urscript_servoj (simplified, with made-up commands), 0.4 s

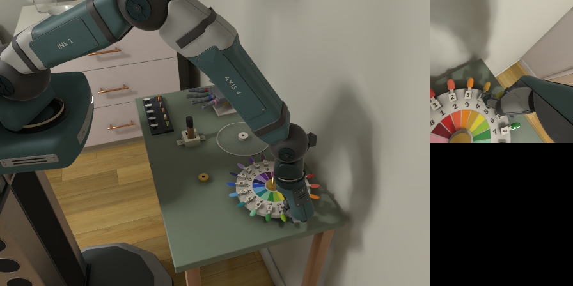R joints 20 56 87 29 48, 605 -162 838, -11 52 -85, 37 -77 -52, 0, tips 56 45 115, 20 46 121, 5 33 82. Torso joints 687. Base. Camera 374 -697 1517, 9 76 -64, 99 -13 -2
servoj([0.3505, 0.9711, 1.5179, 0.5148, 0.8461])
rq_move(255)
set_thumb([0.056, 0.045, 0.115])
set_index([0.020, 0.046, 0.121])
set_middle([0.005, 0.033, 0.082])
set_torso([0.687])
set_base([0.000, 0.000, 0.0000])

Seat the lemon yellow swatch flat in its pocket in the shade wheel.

servoj([0.3502, 0.9755, 1.5122, 0.5185, 0.8457])
set_thumb([0.049, 0.048, 0.115])
set_index([0.020, 0.048, 0.122])
set_middle([0.005, 0.034, 0.082])
